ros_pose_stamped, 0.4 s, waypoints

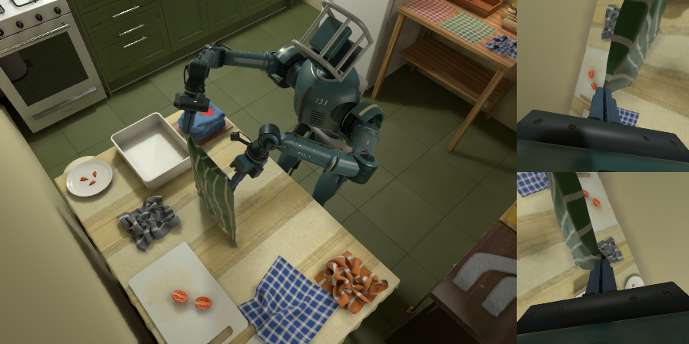R 602 -115 1185, 54 29 -79, 84 -18 51, 2. L 603 166 1182, 54 -15 -83, -84 -12 -53, 3. Base. Camera 952 732 2180, -36 -45 -82, -79 61 1
right_pose: {position: {x: 0.6024, y: -0.1151, z: 1.1845}, orientation: {x: 0.699, y: 0.637, z: 0.315, w: 0.077}}
right_gripper: {position: 0.0023}
left_pose: {position: {x: 0.6028, y: 0.1657, z: 1.1815}, orientation: {x: -0.702, y: 0.649, z: -0.260, w: 0.134}}
left_gripper: {position: 0.0025}
base: {forward: 0.0000, left: 0.0000, turn_left: 0.000}

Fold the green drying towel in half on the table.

right_pose: {position: {x: 0.5513, y: -0.1165, z: 1.1481}, orientation: {x: 0.701, y: 0.650, z: 0.289, w: 0.047}}
right_gripper: {position: 0.0031}
left_pose: {position: {x: 0.5519, y: 0.1652, z: 1.1456}, orientation: {x: -0.708, y: 0.659, z: -0.231, w: 0.103}}
left_gripper: {position: 0.0030}
base: {forward: -0.0001, left: 0.0000, turn_left: 0.000}
